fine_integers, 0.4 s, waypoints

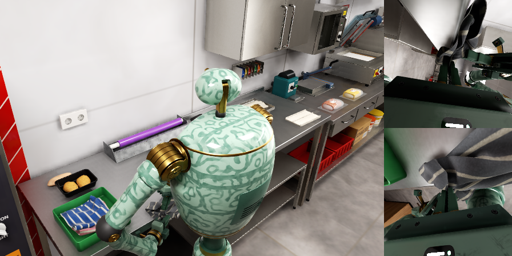R 256 78 42, -1 38 -93, -4 -93 -38, 3. L 220 88 2, 45 -89 -8, 3 -8 100, 4. Base. Camera -669 768 1105, 64 -59 -48, -67 -75 3
25641,7804,4221,-27550,529,199,338,22008,8776,155,16233,3802,3572,402,0,0,0

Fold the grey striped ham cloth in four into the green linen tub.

25487,7876,5420,-27537,541,192,578,21764,8809,1211,16242,3794,3565,594,2,3,0
